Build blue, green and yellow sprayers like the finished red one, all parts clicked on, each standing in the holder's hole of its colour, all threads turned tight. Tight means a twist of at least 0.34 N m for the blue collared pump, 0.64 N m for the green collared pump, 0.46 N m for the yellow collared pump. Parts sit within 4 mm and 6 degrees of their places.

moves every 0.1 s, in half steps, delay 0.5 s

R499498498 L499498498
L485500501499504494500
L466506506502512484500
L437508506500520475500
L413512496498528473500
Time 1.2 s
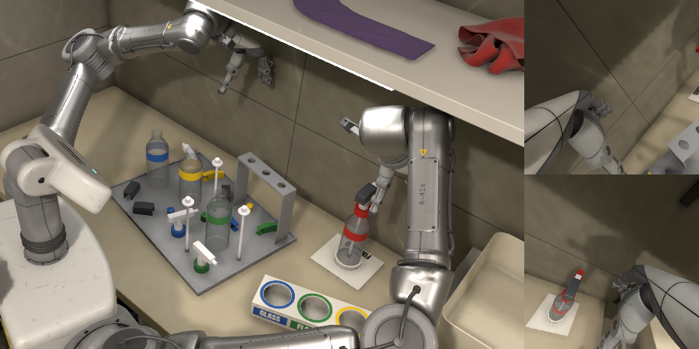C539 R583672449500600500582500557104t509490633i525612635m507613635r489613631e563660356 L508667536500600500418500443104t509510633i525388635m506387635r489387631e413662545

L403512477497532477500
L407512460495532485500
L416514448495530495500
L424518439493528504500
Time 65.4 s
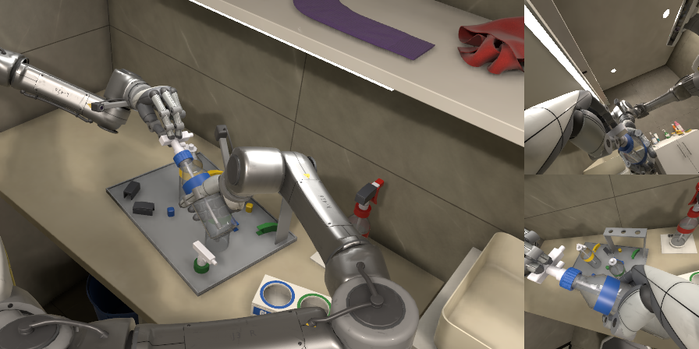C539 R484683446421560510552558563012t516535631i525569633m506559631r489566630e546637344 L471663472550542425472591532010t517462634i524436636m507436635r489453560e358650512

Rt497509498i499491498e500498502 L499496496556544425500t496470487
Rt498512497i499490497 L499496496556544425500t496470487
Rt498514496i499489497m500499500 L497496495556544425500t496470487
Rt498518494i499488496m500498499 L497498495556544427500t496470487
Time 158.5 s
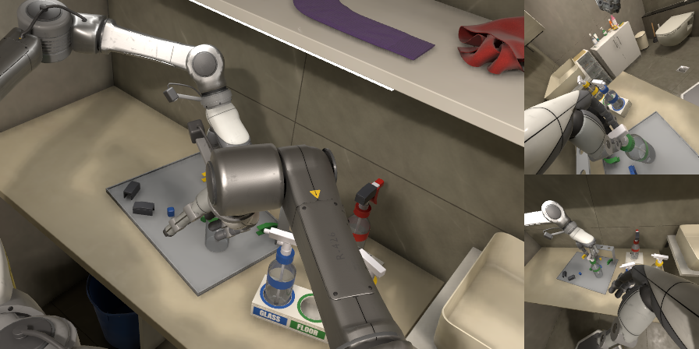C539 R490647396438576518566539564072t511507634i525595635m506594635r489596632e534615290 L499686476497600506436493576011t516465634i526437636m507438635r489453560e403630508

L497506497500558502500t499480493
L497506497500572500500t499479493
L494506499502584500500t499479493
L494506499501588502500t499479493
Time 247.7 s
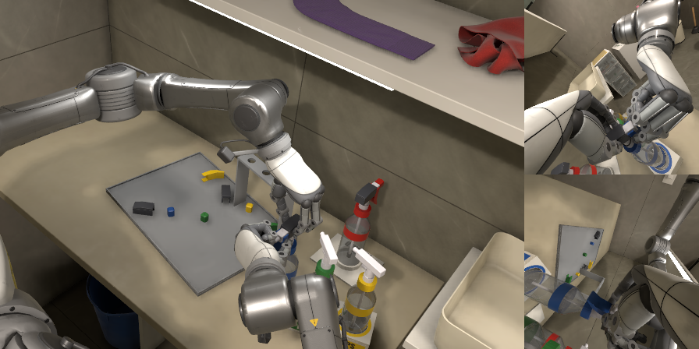C539 R528686428559531574422501562007t516534633i517566635m507548568r489547560e538673293 L534681434510599506423504564017t515469634i526436635m508436635r489453560e439651490

Rt503528489 Lt505469488
Rt503528489
Rt502522493i504476491
Rt500508498i501492498
Rt500499500i500501500
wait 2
Rt500499500i500500499
Rt500497500i500502500 Lm498516492
Rt499493500i500507499m500499503r500499503
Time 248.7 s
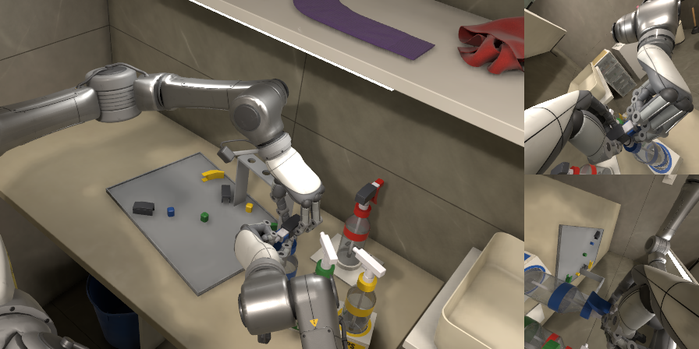C539 R528686428559531574422501562008t516533634i516567636m507548568r489547560e538673293 L534681435510599506423504564017t515469634i525436635m508436635r489453560e439652490

Ri500508499m500499505r500499506
Rt500497501i500505500m499500506
R495498497m499500507r500499506
R482494481m499500507r501499505e497488485
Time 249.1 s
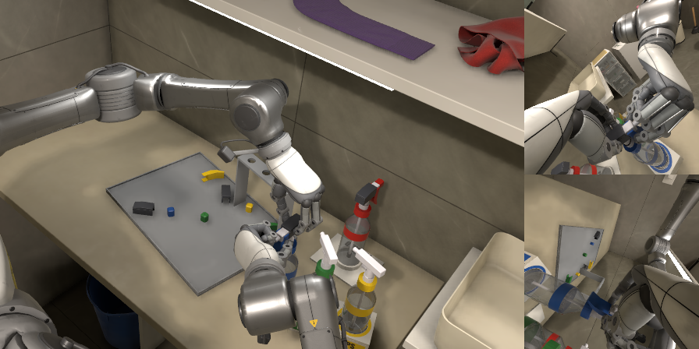C539 R527686428559531574422501562011t516532633i516569636m507548568r489547560e538673293 L535681435510599506423504564017t515469634i525436635m508436635r489453560e439652490

R466490461i500499500m500500506r501498505
R454490442503498497500i500498500m500500502 L496496499
R449494437506496493500m500500502
R448502457508496494500m500500501e475516459 Lt507469489
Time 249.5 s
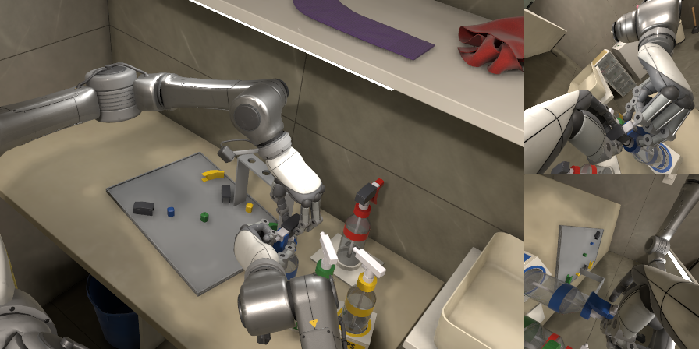C539 R527686427559531574422501562020t514526634i516577635m507548573r489546566e538673293 L535681435510599506423504564017t515469634i525436635m508436635r489453560e439652490

R447510490510496494500e482550496 Lt508468489
R447516535508498500500e493592550 Lt508468489
R444522571503500503500e500616598 Lt508468488
R446522592498502508500e500610631 Lt508468488
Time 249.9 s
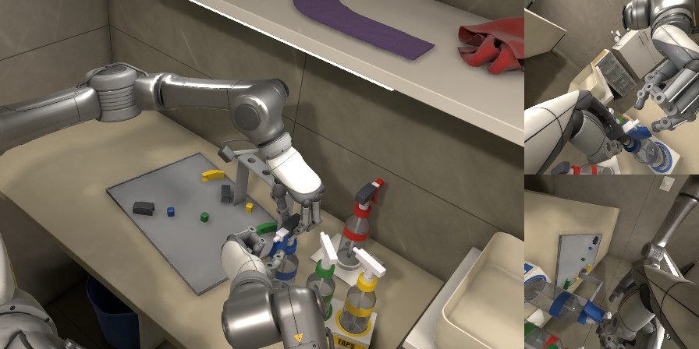C539 R521684418559529575421501562019t515526634i517576636m507547579r490543571e535671286 L535681435510599506423504564017t515469634i525436635m508436635r489453560e439651490

R448524599495502513500e494594640 Lt508468488
R452524602494502515500e488576641 Lt508468488
R454524602492504517500e480560639 Lt509468488
R458524603489504520500e475546634 Lt509468488
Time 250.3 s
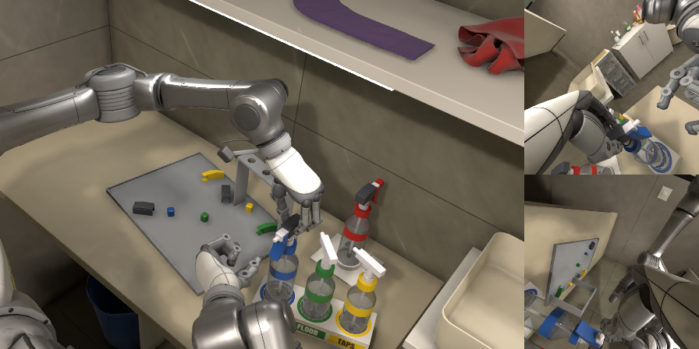C539 R510687419558523578420499560019t515526634i517575636m507547580r490543572e531682284 L535680435510599506423504564017t515469634i525436635m508436635r489453560e439652490

R457524605489504522500e470534629 Lt509468488
R458528603488506524500e465526623 Lt509468488
R458528603485506527500e458518618 Lt509468488
R458530601483506529500e455512613 Lt509468488
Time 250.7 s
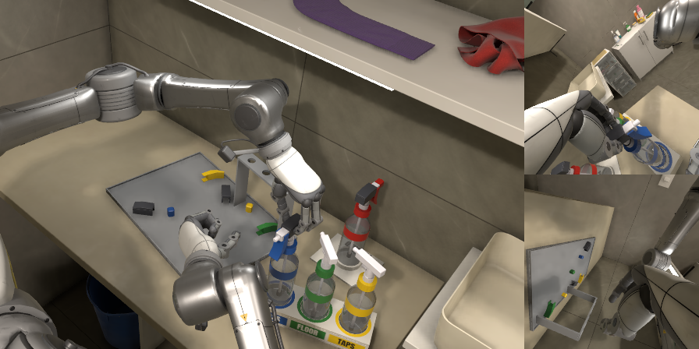C539 R500693441557531576422494562019t515526634i517575636m507547580r490543572e529703313 L535681435510599506423504564017t515469634i525436635m508436635r489453560e439651490

R458534601483508531500e450506608 Lt509468488
R459538599482510535500e448502601 Lt510468488i498514495
R457540595478510540500e443496596 Lt510468487m498517491
R453548588476512544500e438496590 Lt510468487
